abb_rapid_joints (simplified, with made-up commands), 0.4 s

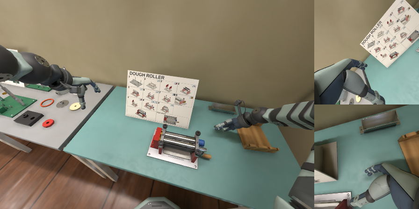R joints 137 35 -19 96 -23 -34 47, 481 -333 944, -2 87 -49, 41 -44 -80, 73, tips 13 -4 105, 20 82 106, 6 82 106, -8 34 55. L joints 164 48 41 113 58 -18 -39, 477 254 1172, 0 0 -100, -98 18 0, 81, tips 12 9 104, 20 -88 105, 5 -88 106, -8 -34 55. Torso joints 745. Base. Camera 135 -1 1480, 70 -1 -71, -2 -100 0
T_ROB_R: MoveAbsJ [136.6,35.4,-18.9,96.0,-22.8,-33.7,47.1], v10, fine, tool0;
T_ROB_R: g_MoveTo 73.0;
T_ROB_R: Set_thumb [12.7,-3.8,104.7];
T_ROB_R: Set_index [20.3,81.6,105.7];
T_ROB_R: Set_middle [5.7,82.1,105.6];
T_ROB_R: Set_ring [-8.2,33.9,55.4];
T_ROB_L: MoveAbsJ [164.2,47.7,41.1,112.8,57.6,-18.3,-38.9], v10, fine, tool0;
T_ROB_L: g_MoveTo 80.6;
T_ROB_L: Set_thumb [12.2,9.2,103.6];
T_ROB_L: Set_index [20.1,-87.9,104.5];
T_ROB_L: Set_middle [5.4,-88.2,105.8];
T_ROB_L: Set_ring [-8.2,-33.7,55.1];
Set_torso [744.6];
Set_base [0.0,0.0,0.0];

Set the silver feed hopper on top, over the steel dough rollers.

T_ROB_R: MoveAbsJ [128.7,25.0,-20.9,82.0,-21.0,-21.5,29.8], v300, fine, tool0;
T_ROB_R: g_MoveTo 73.2;
T_ROB_R: Set_thumb [12.8,-3.7,104.6];
T_ROB_R: Set_index [20.2,81.4,105.7];
T_ROB_R: Set_middle [5.3,81.8,105.5];
T_ROB_R: Set_ring [-8.2,33.8,54.9];
T_ROB_L: MoveAbsJ [164.3,47.7,41.1,112.8,57.6,-18.3,-38.9], v10, fine, tool0;
T_ROB_L: Set_thumb [12.3,9.1,104.2];
T_ROB_L: Set_index [20.0,-87.9,105.0];
T_ROB_L: Set_middle [5.4,-88.1,105.7];
T_ROB_L: Set_ring [-8.2,-33.8,55.1];
Set_base [0.1,0.1,0.0];
